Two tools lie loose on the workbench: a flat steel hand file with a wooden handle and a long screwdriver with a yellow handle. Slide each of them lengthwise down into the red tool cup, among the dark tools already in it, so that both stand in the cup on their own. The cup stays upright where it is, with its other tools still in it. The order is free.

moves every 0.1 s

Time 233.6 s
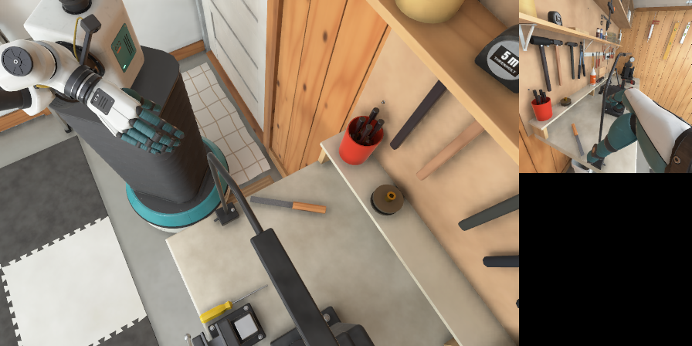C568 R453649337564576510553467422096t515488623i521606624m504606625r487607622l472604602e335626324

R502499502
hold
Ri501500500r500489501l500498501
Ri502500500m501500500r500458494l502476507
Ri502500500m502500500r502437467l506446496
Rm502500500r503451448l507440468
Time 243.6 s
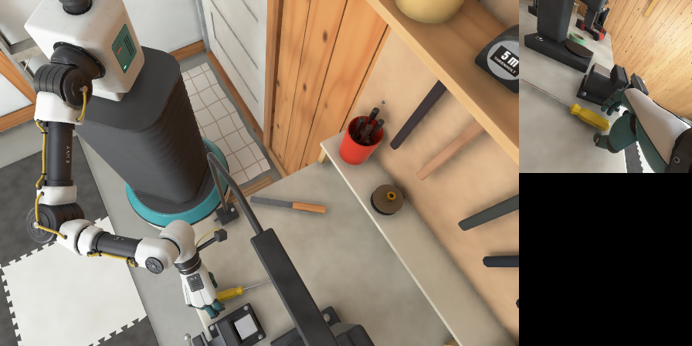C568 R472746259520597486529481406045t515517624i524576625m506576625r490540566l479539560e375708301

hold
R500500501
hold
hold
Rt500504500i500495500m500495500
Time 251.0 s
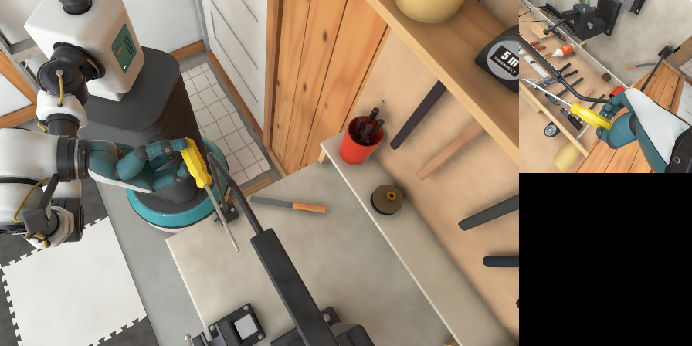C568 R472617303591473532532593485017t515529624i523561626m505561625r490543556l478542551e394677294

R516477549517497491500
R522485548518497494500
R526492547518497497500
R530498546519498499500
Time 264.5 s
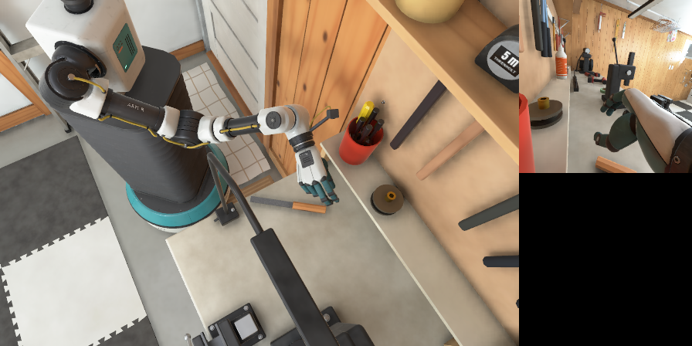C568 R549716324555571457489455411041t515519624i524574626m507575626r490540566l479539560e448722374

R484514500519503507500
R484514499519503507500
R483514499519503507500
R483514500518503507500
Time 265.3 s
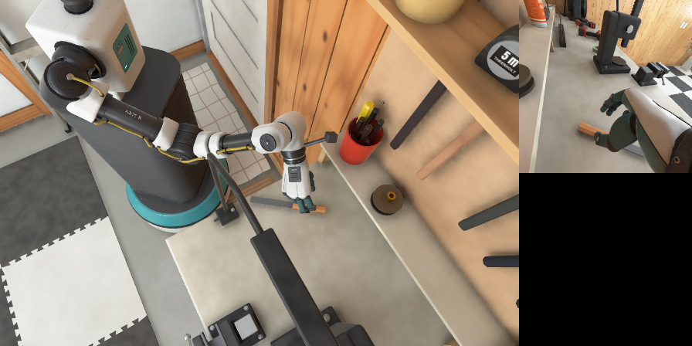C568 R537729324538592491486496401041t515519624i524574626m507575626r490540566l479539560e447720361

hold
R500498501
hold
R501505501
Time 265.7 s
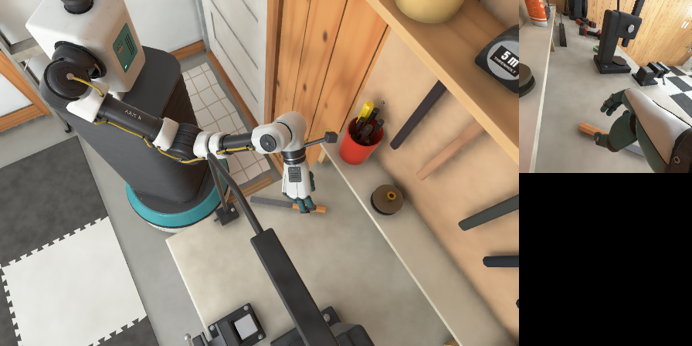C568 R537729324538592491486496401041t515519624i524574626m507575626r490540566l479539560e447720361

R503517500
R505528500
R505531500
R505529500
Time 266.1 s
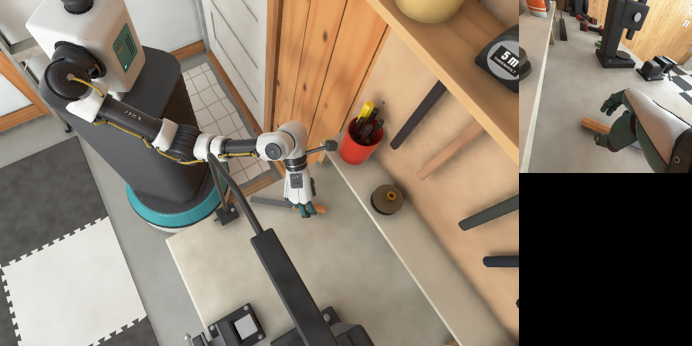C568 R539740324538592491486496401041t515519624i524574626m507575626r490540566l479539560e446722361

R503523500
R503518500
R502515501
R502510501
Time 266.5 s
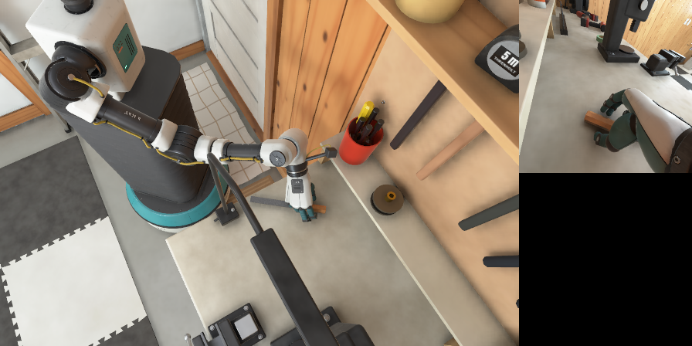C568 R540748323538592491486496401041t515519624i524574626m507575625r490540566l479539560e445723361

hold
hold
Rt500506500i500494499m500495500
hold
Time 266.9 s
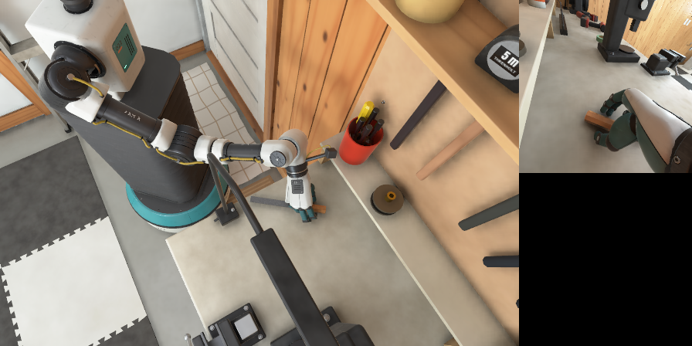C568 R541748323538592491486496401036t515522624i524571625m507574625r490540566l479539560e445722361

Ri500495500
R499501502t500504500i500496500m499495500
Rt500504500i500496500
Rt500504500i500495500m499495500
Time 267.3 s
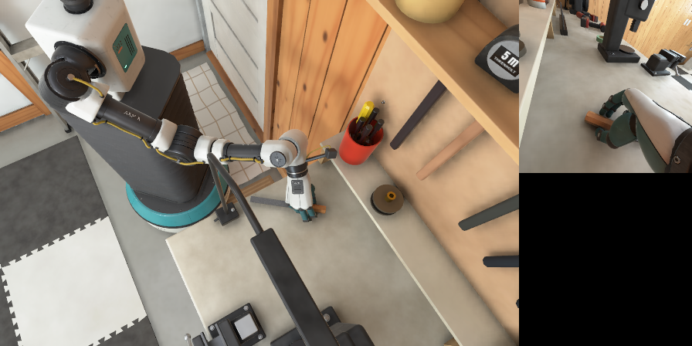C568 R541748323539592491486496401027t515527624i524566625m507571625r490540566l479539560e445723361

Rt500504500i500496500
Rt500504500i500496500m500495500
Rt500499500i499500500
Rm500495500
hold
Rm500496500
Ri501500500m500495500
hold
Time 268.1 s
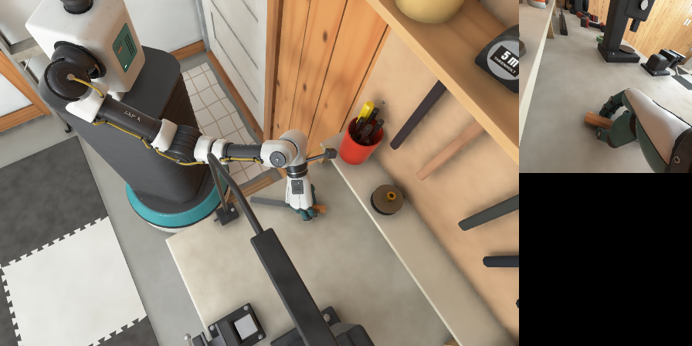C568 R541748323539592491486496401022t515528624i523564625m507565625r490540566l479539560e445723361

Rm499495500
Rt500506499i500497499m499498499
Rt501518495i499491498m499493497r500500498l500500498
Rt503528489i498486495m499488494r500500497
R499500503t503529488i497485495m499486494l501500497
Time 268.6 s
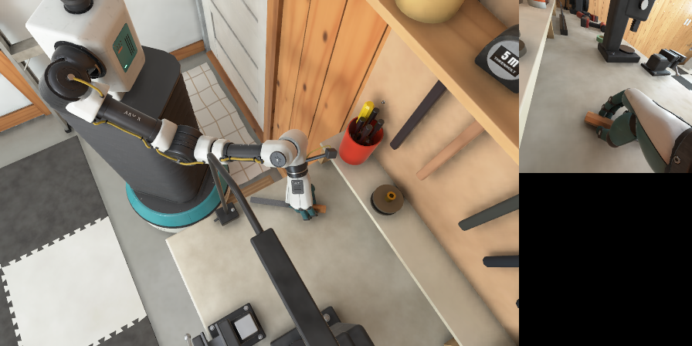C568 R541748323539592491486496401017t515531624i524563625m507563624r490540564l479539558e445723361

R497491503m499485494r500500497
R495481504r500500497l501501498
R494467503t503524491i498486495m499487495l500500498
R492460503t502519494i499489497m499490496r500500497l500500498
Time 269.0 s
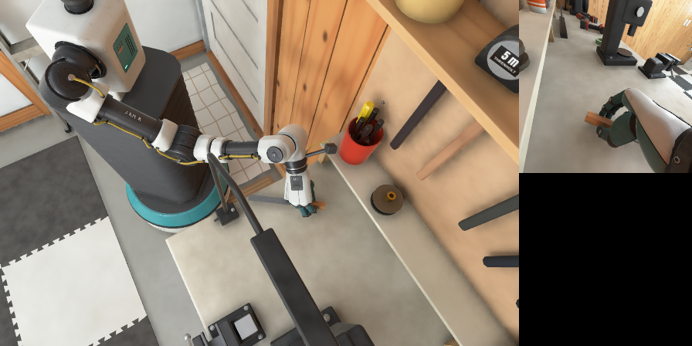C568 R539740324538592491486496401017t515531624i523563625m506563625r491540560l479540555e445723362

R492458503t502521493i499488496m499489495l500500498
R492464503t502524491i499487495m499487494r500501497l500501498
R495477502t503527489i498486495m499486494l500501498
Rt503529488i498486495m499486493l500501498
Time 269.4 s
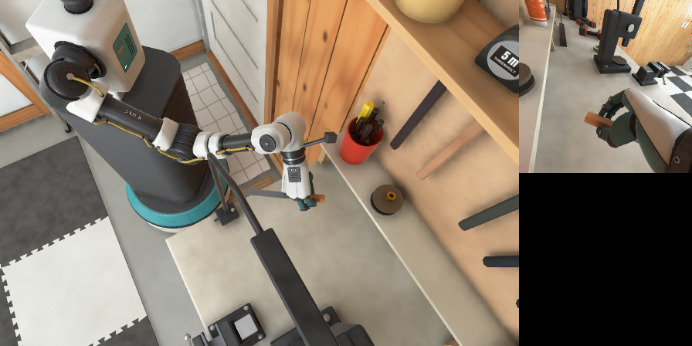C568 R537729325539592491486496401017t515531624i524562625m506562625r491541557l479541553e447720361

Rr499501499
Rl500501499
R499497501
Rr500502499
hold
R499497501
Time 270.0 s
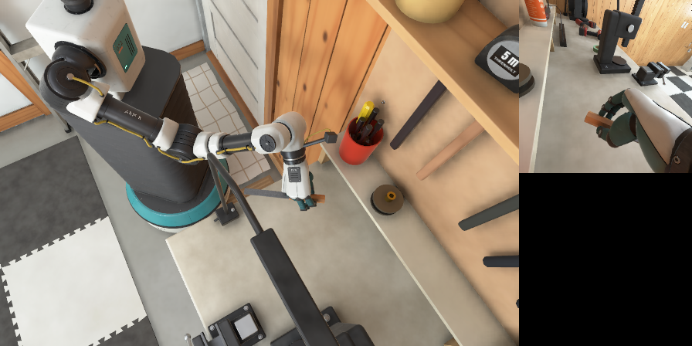C568 R537729324538592491486496401016t515531624i524562625m505562625r490543556l478542551e447720361

hold
R499497501
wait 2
R503485505500500494500
R507472509500499487500
R509463512500498483500
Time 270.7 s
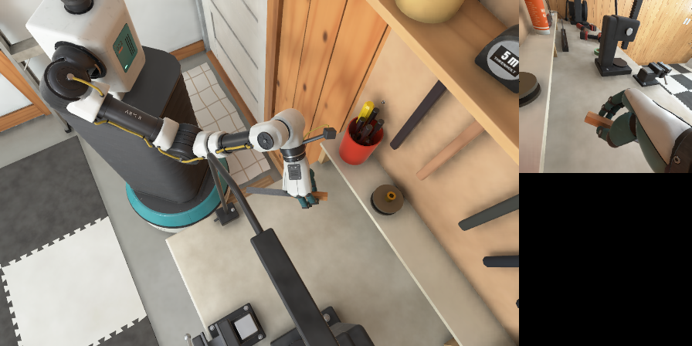C568 R538725325543590491486497401016t515531624i524562625m505562625r490543556l478542551e447720362

R509462512500497482500
R509461512499497481500
R509461512499497481500
R508461513500498481500
